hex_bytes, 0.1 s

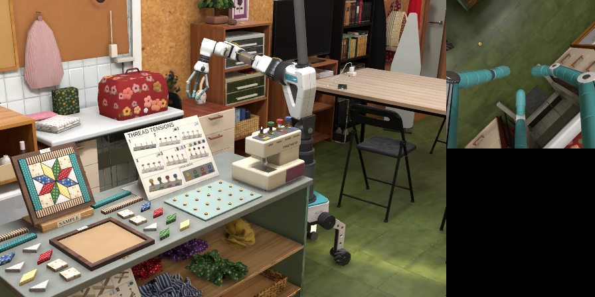R -158 727 3042, -27 96 -12, -88 -20 43, 37, tips 0 -25 200, 21 12 199, -21 12 199. Base. Camera 1717, 0 32 95, 100 -1 0

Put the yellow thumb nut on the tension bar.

7BD7969248227FE77DC9A800800800800800800800800800800800800
